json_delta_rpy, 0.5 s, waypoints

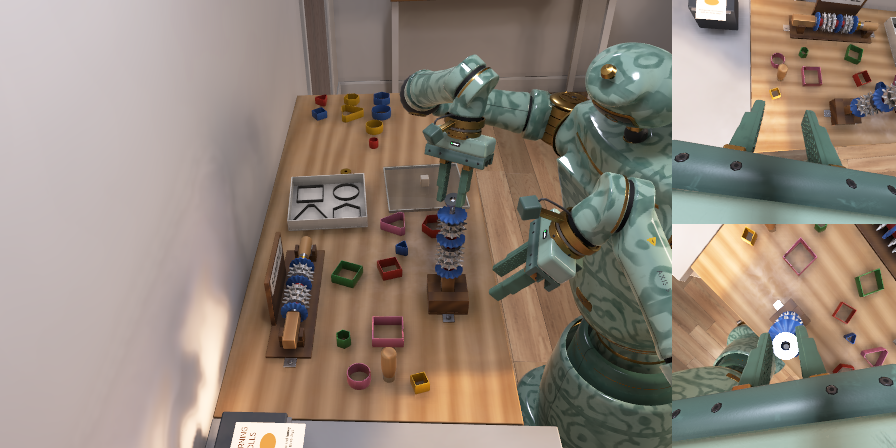R 452 -51 273, 18 18 -97, 69 -73 0, 27. L 466 190 287, 56 -32 -77, -49 -87 1, 43. Base. Camera 818 816 937, -13 -78 -61, -97 22 -6

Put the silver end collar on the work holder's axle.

{"right": {"position": {"x": 1.7, "y": 1.4, "z": -19.7}, "rotation": {"roll": 0.3, "pitch": -0.3, "yaw": 0.1}, "grip": 0.00}, "left": {"position": {"x": 0.1, "y": 0.1, "z": -0.1}}, "base": {"forward": 0.1, "left": 0.0, "turn_left": 0.0}}
